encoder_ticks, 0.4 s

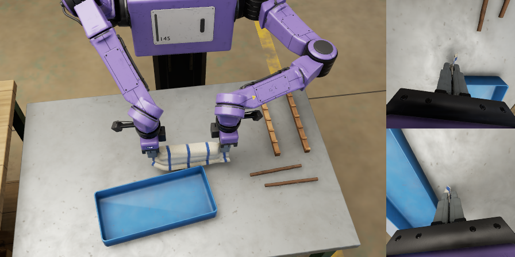R joints 144 6 23 102 -9 -57 -43, 494 -127 98, 0 1 -100, -100 -1 0, 6. L joints 88 34 95 99 -53 -115 14, 495 95 98, 0 0 -100, 100 1 0, 7. Torso joints 673. Base. Camera 1147 -74 1209, -55 6 -84, 10 100 1
3687,2118,2315,3207,1946,1402,1560,6,3049,2434,3131,3174,1450,734,2205,7,673,0,0,2048

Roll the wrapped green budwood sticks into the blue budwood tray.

3644,2226,2257,3138,1886,1357,1412,2,3061,2251,3109,3029,1435,758,2303,6,673,0,0,2048
